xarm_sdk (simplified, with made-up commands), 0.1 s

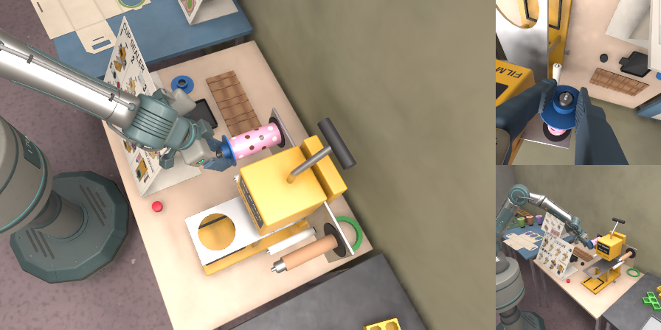R 573 -410 1031, 48 -9 -87, 19 98 0, 37. Base. Camera 394 -692 1763, 27 26 -93, 80 -59 7
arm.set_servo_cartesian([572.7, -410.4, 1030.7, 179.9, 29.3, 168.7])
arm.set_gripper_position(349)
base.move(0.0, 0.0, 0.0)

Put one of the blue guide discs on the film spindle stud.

arm.set_servo_cartesian([573.0, -410.2, 1030.2, 179.9, 29.3, 168.7])
arm.set_gripper_position(444)
base.move(-0.1, 0.2, 0.0)
